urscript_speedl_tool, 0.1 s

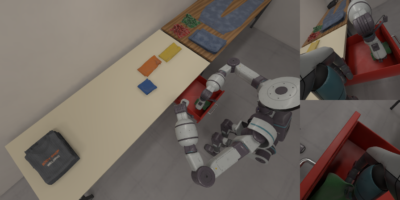R 575 1492 645, 35 86 37, -58 51 -63, 3, tips 22 48 151, 30 72 153, 6 72 153. L 313 1243 503, 0 100 -1, -42 0 -91, 44, tips 21 -26 153, 30 -90 154, 6 -90 154. Base. Camera 2178, 2 90 43, 100 -2 0

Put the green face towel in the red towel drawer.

speedl(in_tool([0.001, 0.063, 0.019, -0.29, -0.04, 0.01]), a=5) # right
rq_move(255) # right
set_thumb([0.000, 0.000, 0.000]) # right
set_index([0.000, 0.000, 0.000]) # right
set_middle([0.000, 0.000, 0.000]) # right
speedl(in_tool([0.000, 0.000, 0.000, 0.00, 0.00, 0.00]), a=5) # left
rq_move(160) # left
set_thumb([0.000, 0.000, 0.000]) # left
set_index([0.000, 0.000, 0.000]) # left
set_middle([0.000, 0.000, 0.000]) # left
set_base([0.000, 0.000, 0.00])
